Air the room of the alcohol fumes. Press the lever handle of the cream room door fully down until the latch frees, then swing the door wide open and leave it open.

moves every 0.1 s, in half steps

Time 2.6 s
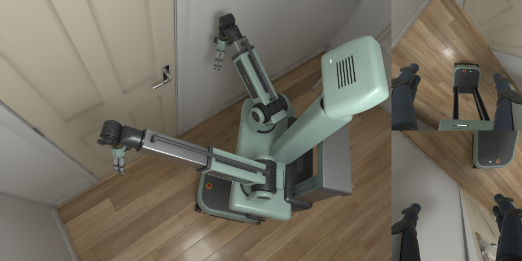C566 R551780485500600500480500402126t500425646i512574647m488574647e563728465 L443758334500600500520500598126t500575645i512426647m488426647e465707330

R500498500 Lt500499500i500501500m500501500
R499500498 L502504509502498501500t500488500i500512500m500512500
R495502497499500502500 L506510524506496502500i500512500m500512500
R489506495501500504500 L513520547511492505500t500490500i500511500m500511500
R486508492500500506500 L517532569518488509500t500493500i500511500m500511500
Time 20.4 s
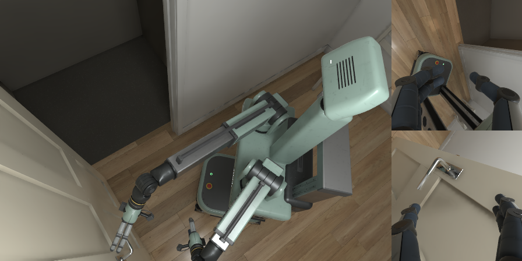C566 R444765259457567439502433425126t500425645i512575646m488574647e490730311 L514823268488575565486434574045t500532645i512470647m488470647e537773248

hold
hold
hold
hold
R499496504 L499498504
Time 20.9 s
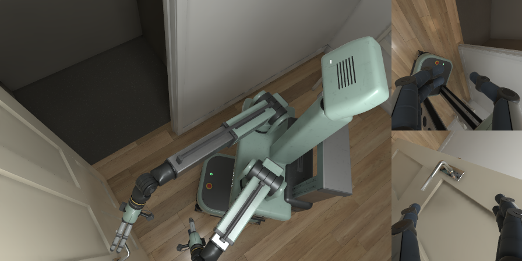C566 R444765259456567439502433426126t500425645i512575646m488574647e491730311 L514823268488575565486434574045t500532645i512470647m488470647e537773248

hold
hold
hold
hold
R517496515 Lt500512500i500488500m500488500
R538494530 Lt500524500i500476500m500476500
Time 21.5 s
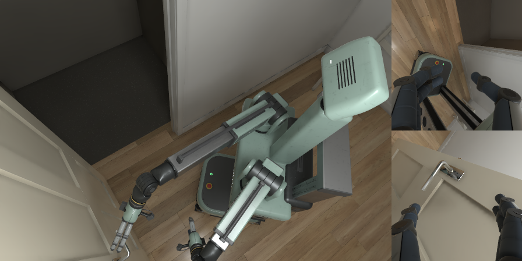C566 R445765260457567439502433425126t500425645i512575646m488574647e491729312 L514823268488575565486434574057t500538646i512464647m488464647e537773248

R566492550 Lt500535500i500466500m500466500
R586490566 Lt500530501i500468500m500468500
R598488575
R600490576 Lt500507500i500490499m500490499
R588490566500500500500 Lt500504499
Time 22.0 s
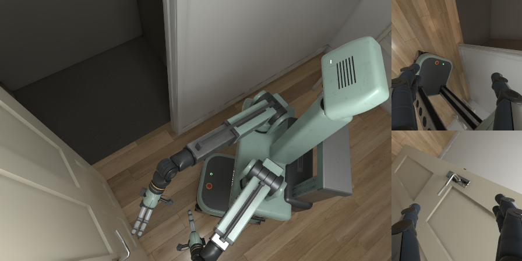C566 R464763274456566439502433426126t500425645i512575646m488574647e508729324 L514823268488575565486434574126t500572647i512427647m488427647e537773248

R569492553
R541494533
hold
hold
hold
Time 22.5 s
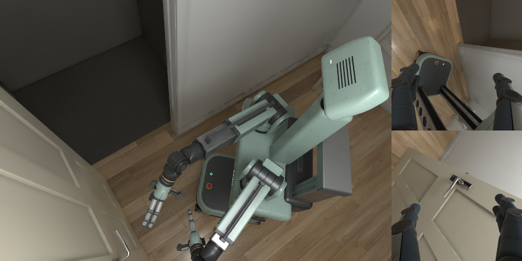C566 R471762279456566439502433426126t500425645i512575646m488574647e517729330 L514823268488575565486434574126t500575646i512426647m488426647e537773248

hold
hold
hold
hold
hold
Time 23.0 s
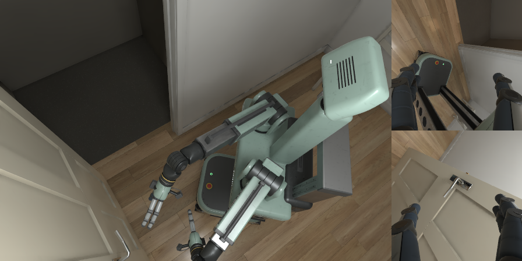C566 R470762279456566439502433426126t500425645i512575646m488574647e516729330 L514823268488575565486434574126t500575646i512426647m488426647e537773248

done
